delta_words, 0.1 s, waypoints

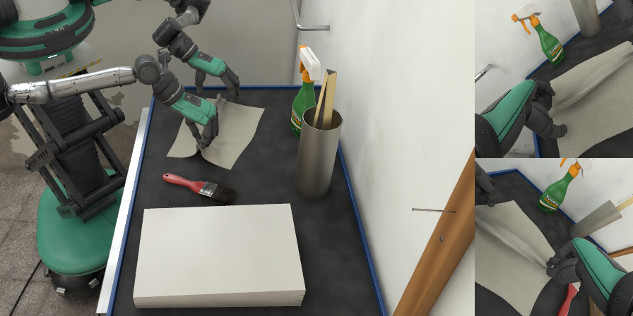R -79 707 824, 3 100 -5, 100 -3 -4, 0, tips 16 37 125, 23 50 125, 4 48 125, -13 47 122, -28 49 109. L -52 739 1033, 17 98 -11, -96 19 19, 70, tips 16 -5 124, 21 -90 125, 4 -90 126, -13 -90 122, -27 -89 109. Camera 761, 0 68 73, 100 0 0

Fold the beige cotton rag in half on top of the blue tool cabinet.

R right 1 tipaway 0 open 1t501518494i497489496m501497498r500501500l500500500 L left 10 down 4 near 2 tipaway 0 open 9t499509499i500500500m500500500r500500500l499497499
